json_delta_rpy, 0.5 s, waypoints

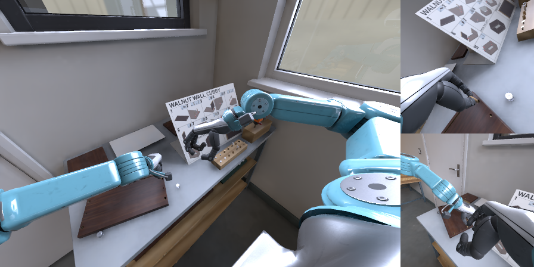R 388 -192 991, -24 52 -82, 91 42 0, 11, tips 18 28 106, 18 66 108, 6 43 74. L 520 -95 832, 2 -2 -100, -87 50 -3, 0, tips 15 -39 124, 18 -57 126, 7 -44 66. Base. Head -35 39. Camera 168 -49 1301, 63 -45 -63, -58 -82 0

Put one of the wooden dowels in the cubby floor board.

{"right": {"thumb": {"thumb_x": 0.3, "thumb_y": -0.7, "thumb_z": -0.4}, "index": {"index_x": 0.6, "index_y": 0.2, "index_z": 0.0}, "middle": {"middle_x": 0.0, "middle_y": 0.1, "middle_z": -0.6}}, "left": {"position": {"x": 0.8, "y": -0.6, "z": -5.2}, "rotation": {"roll": -0.1, "pitch": 0.0, "yaw": 0.0}, "thumb": {"thumb_x": 1.0, "thumb_y": -7.3, "thumb_z": -2.2}, "index": {"index_x": 0.5, "index_y": 7.0, "index_z": -2.3}, "middle": {"middle_x": 0.0, "middle_y": 0.0, "middle_z": -0.1}}}
